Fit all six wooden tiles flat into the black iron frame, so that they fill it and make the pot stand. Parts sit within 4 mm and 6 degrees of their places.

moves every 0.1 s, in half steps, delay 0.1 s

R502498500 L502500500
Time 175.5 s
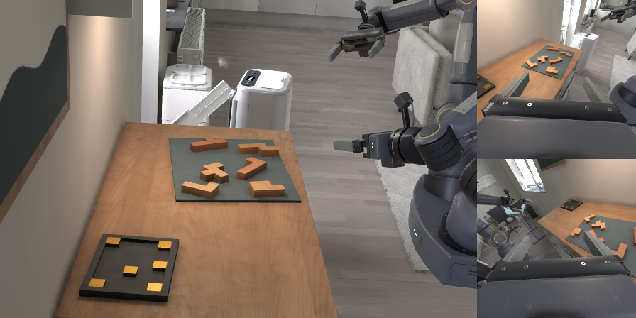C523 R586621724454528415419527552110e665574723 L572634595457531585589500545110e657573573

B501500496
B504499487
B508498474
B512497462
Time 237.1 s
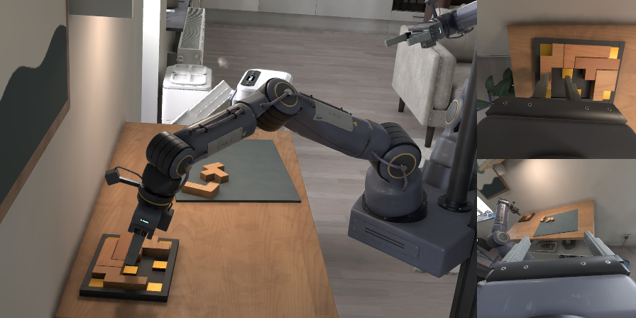C523 R629621775412528460468528591110e692575728 L461685554471596503510500600033e528620612

L537498597499518492500
L536498599499518492500
L537498597499518492500e523454569
L536498599499518494500
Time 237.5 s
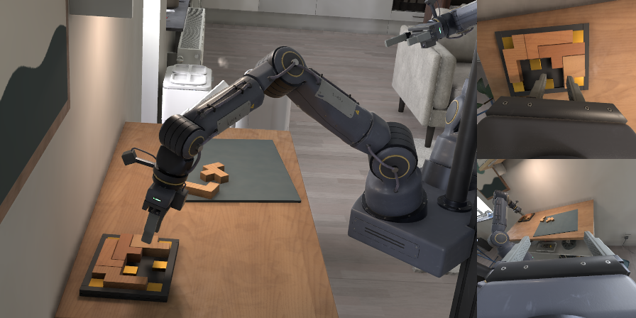C523 R629621775412528460468528591110e692575728 L468684575476597505522500597041e532607628

L535498597499518494500
L537498597499518492500
L537500595497518491500
L535498595497518493500
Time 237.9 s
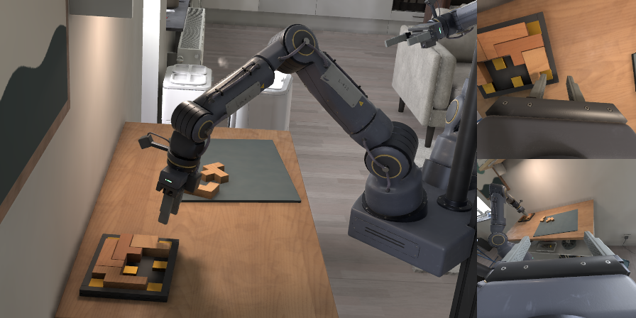C523 R629621776412528460468528591110e692574728 L475684596482598507535500593041e539597641

L535498595497518493500
L535498595497518493500e538478551
L535498597497520493500e538482551
L535498595499518494500e537484547
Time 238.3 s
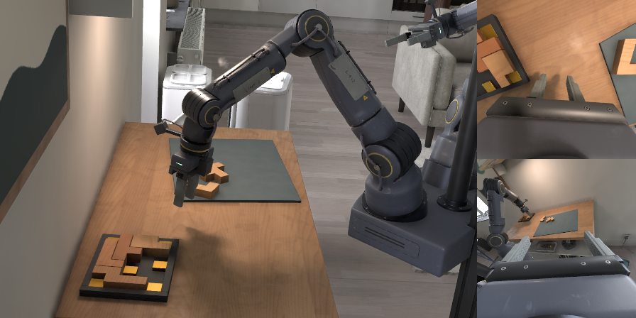C523 R630621775412528460468528591110e692574728 L483684617487599507548500588041e548591652

L535500595497518493500
L535500595497518493500
L535500595497518495500
L535498595497518495500
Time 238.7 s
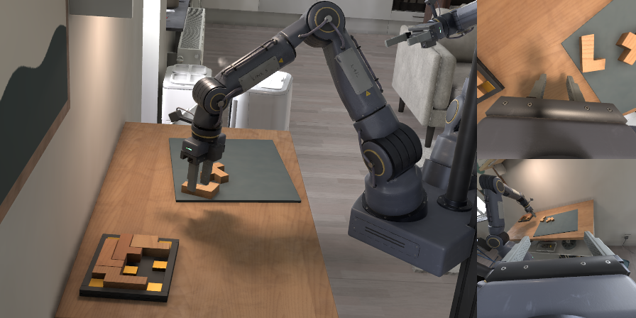C523 R630621776412528460468528591110e692574728 L490684638492600506559500580041e556587662

L533498593497518495500
L535500595497518493500
L533498593495518495500
L531500592495518495500
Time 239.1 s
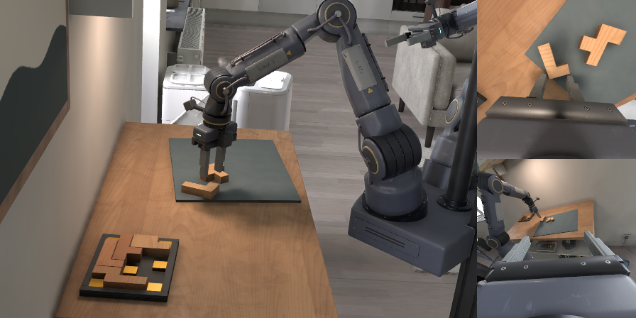C523 R630621776412528460468528591110e692574728 L497684658497600504570500572041e565586671

L529502580497516495500
L524506563499512496500
L514512539498508498500
L505518517
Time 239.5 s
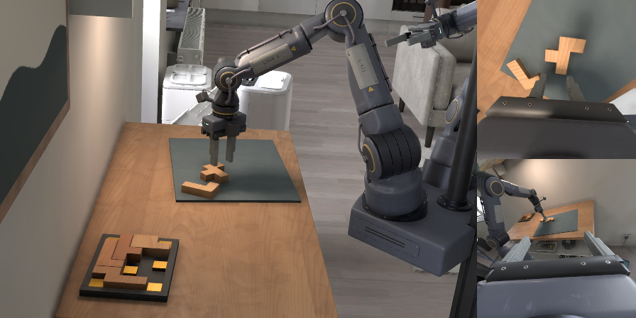C523 R630621776412528460468528591110e692574728 L503685676500600500578500563041e571588679

L501514504
L502508498
hold
L500500498
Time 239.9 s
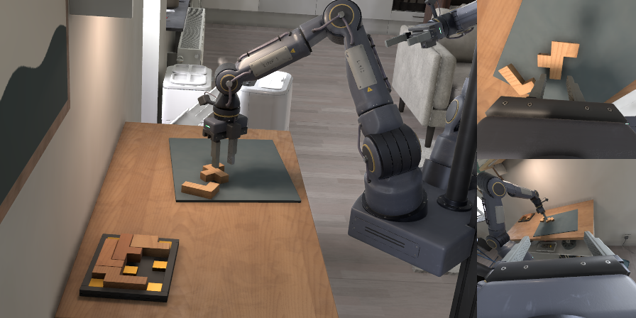C523 R630621776412528460468528591110e692574728 L504688678500600500578500562041e571589681

L500500498
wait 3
L501500496
hold
hold
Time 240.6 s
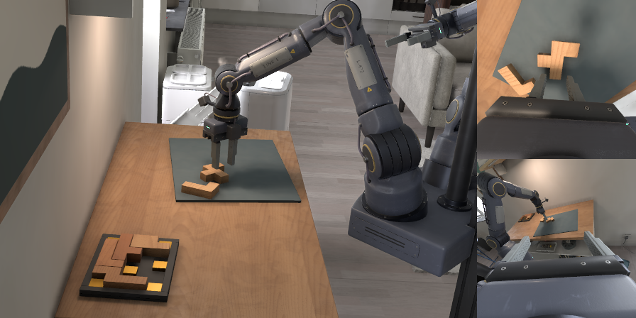C523 R630621776412528460468528591110e692574728 L504688678500600500578500562041e571589681

L500500498
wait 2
L500504498500502500500
L498512498
L499520496
L499524496
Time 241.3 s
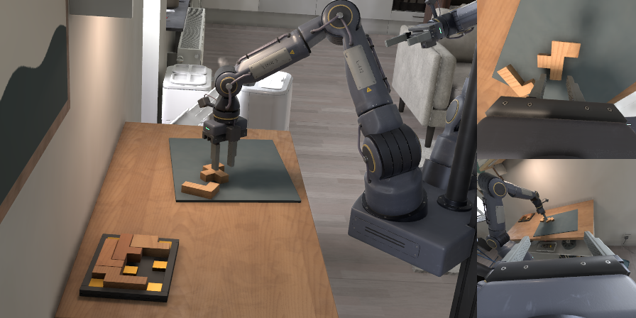C523 R630621776412528460468528591110e692574728 L504690678500600500579500561041e570590681

L500524498502502500500
L500520498
L500512498
L502508500
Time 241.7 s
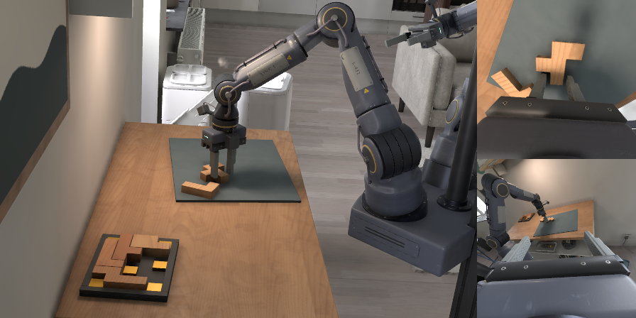C523 R630621776412528460468528591110e692574728 L503695677500600500579500561041e567592682

hold
L500500498
L500498498500500502473
hold
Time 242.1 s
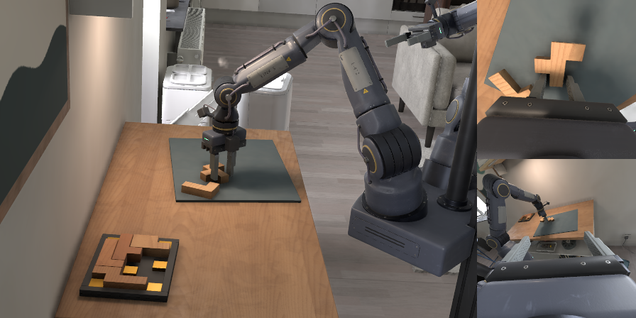C523 R630621776412528460468528591110e692574728 L503696678500600500579499561041e567592682

hold
hold
hold
hold
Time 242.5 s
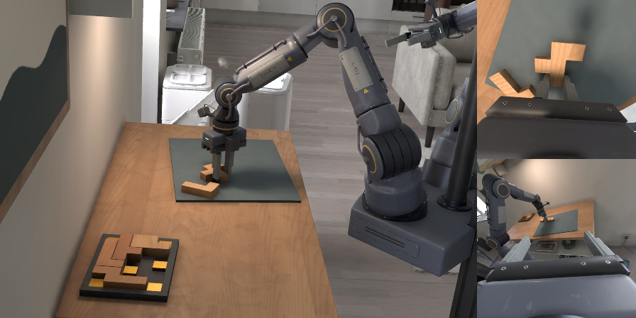C523 R630621776412528460468528591110e692574728 L503696678500600500579500561026e567592682

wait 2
L500492498
L500482498
L501464496
L499452492
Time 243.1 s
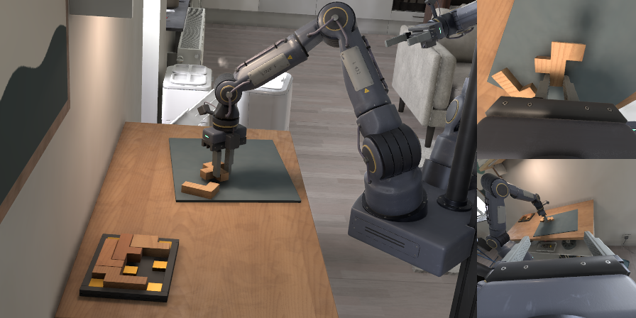C523 R630621776412528460468528591110e692574728 L503693677500600500579500561026e568591682

L492454474500504500500
L486466451500508498500
L478484425500512498500
L471494408500514500500
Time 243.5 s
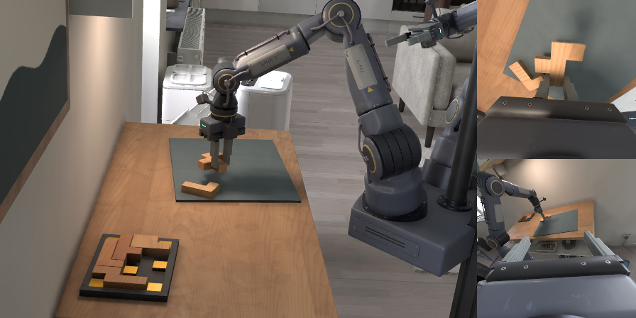C523 R630621776412528460468528590110e692574728 L501685670500600500582500557026e569587677

L468498397500516502500
L469500395500518502500e457502454
L469500395500518500500
L469498395500518500500
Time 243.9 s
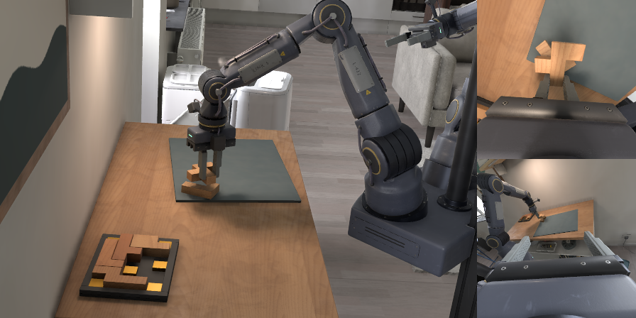C523 R630621776412528460468528591110e692574728 L494685649500600500589500547026e561586666

L467498395500518500500
L469500395500516500500
L469500394500516500500
L467498393500518502500
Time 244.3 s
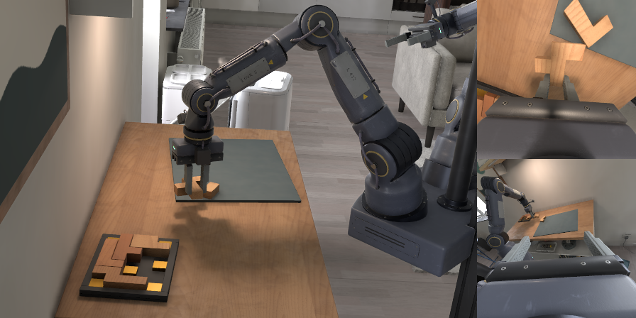C523 R630621776412528460468528591110e692574728 L487685626501600500594499535026e551589655

L467498395500518502500
L469498395500518502500
L469500394500518500500
L468498397500516500500
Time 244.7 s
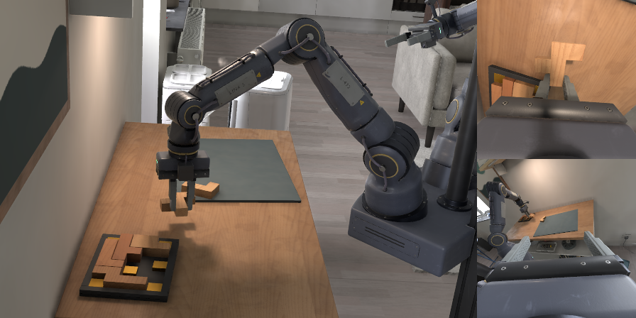C523 R630621775412528460468528591110e692574728 L480685604500600500598500522026e542594643

L469498395500516500500
L470498398500518502500
L470500398500518502500
L469500395500516502500
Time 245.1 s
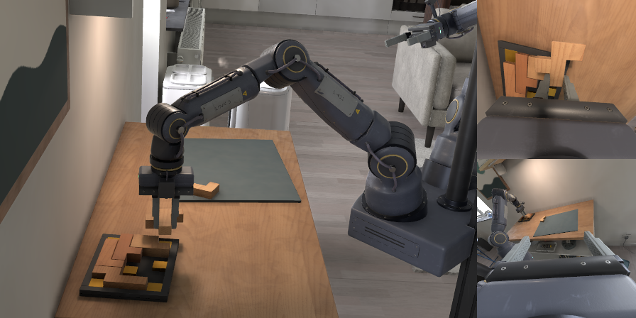C523 R629621775413528460468528591110e692574728 L473685581500600500600500509026e533604630

L471500404500516502500
L474498413500514502500
L482500438500510500500
L491504466500506500500
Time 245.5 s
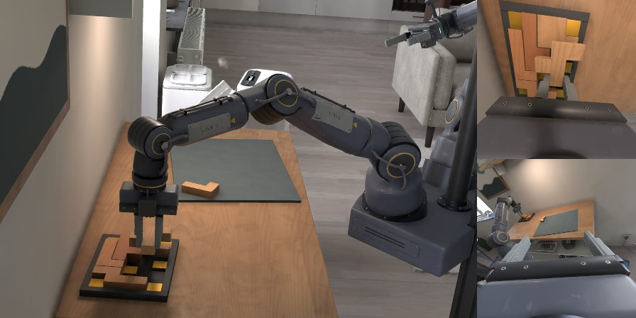C523 R629621775413528460468528591110e692574728 L467686562501600500600499498026e528619612

L496510487
L501514496
L502514500
L502510500
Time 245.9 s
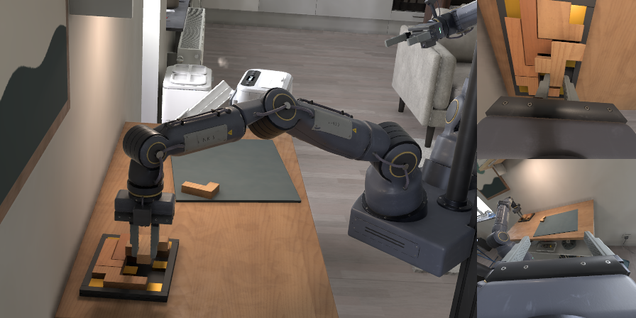C523 R629621775413528460468528591110e692574728 L466689559501600500600499496026e527625607

L502506500
L502506500
L502502500
hold
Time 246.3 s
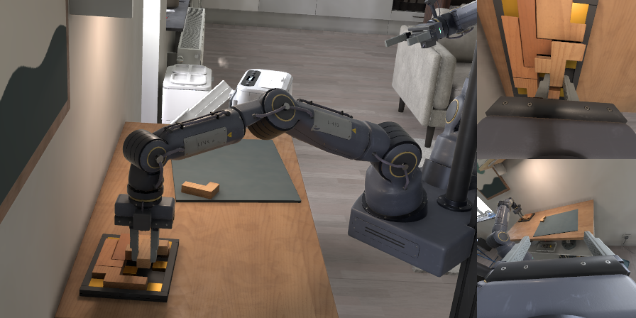C523 R629621775413528460468528591110e692574728 L466691559501600500600499496026e527626607

hold
hold
hold
L504496503
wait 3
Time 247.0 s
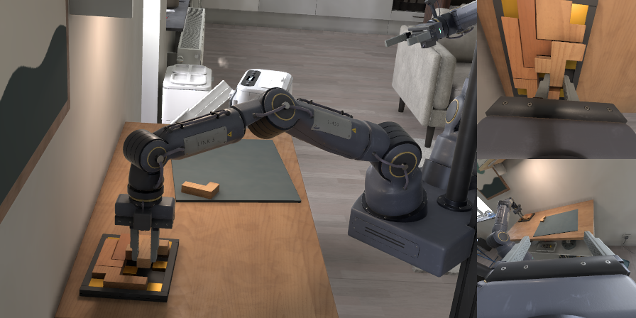C523 R629621775413528460468528591110e692574728 L466690559500600500600500496026e527626608

L504498501
L504502501
L502506500
L502508500
L502508500
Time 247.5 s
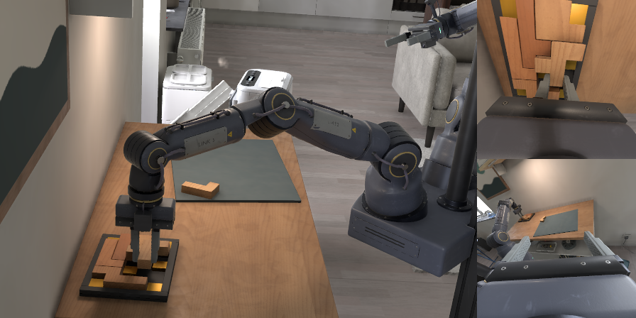C523 R629621775413528460468528591110e692574728 L466691560501600500600499496026e527626608

L502508500
L502508500
L502506500
L502506500
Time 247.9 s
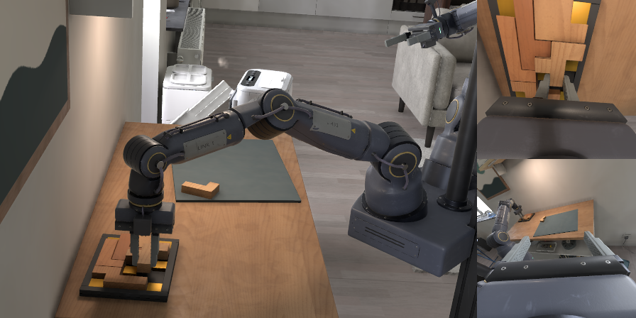C523 R629621775413528460468528591110e692574728 L466694559501600500600499496026e526626608

L502506500
L502508500
L502506500
L502504500
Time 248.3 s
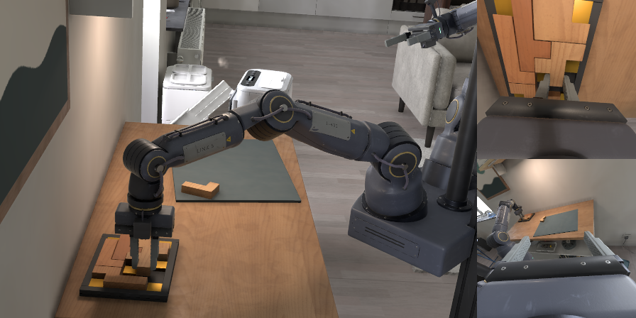C523 R629621775413528460468528591110e692574728 L466696560501600500600499496026e526627608

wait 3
L502500500500500500510
L502500500500500500507
hold
hold
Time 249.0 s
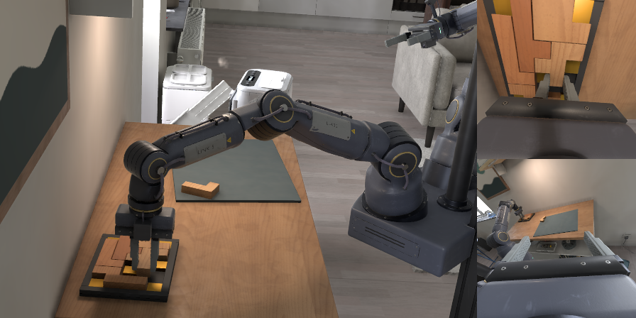C523 R629621775413528460468528591110e692574728 L466696560500600500600500496026e526627608

hold
hold
L502494498
L502486498
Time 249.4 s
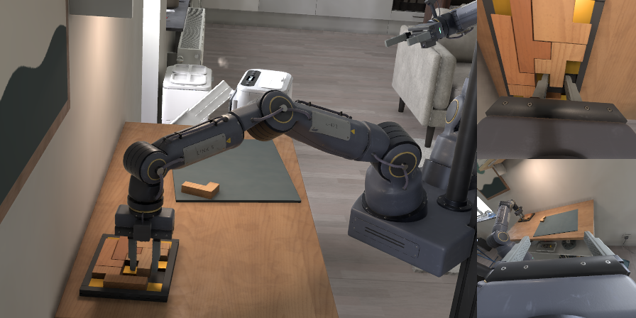C523 R629621775413528460468528591110e692574728 L466697560500600500600500496033e526627608

L504472503e501492508
L506454511500496500500
L512444528502490500500
L520450552506482501500
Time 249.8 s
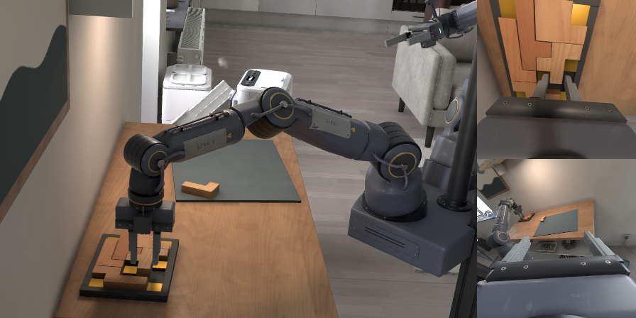C523 R629621775413528460468528591110e692574728 L466691560500600500600500497033e526625610

L526466573508474501500
L530482588508468499500
L533492593508466499536
L533498593508466501500
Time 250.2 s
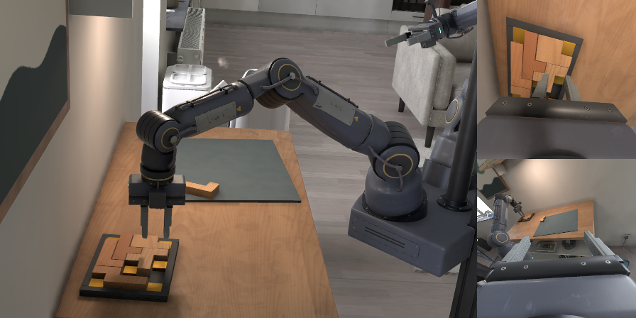C523 R629621775412528460468528591110e692574728 L471684575499600505599500515033e530611621

L533498595508466503500
L533498597510466504500
L533498595510466504500e542454552
L531498592508466503500e542458550
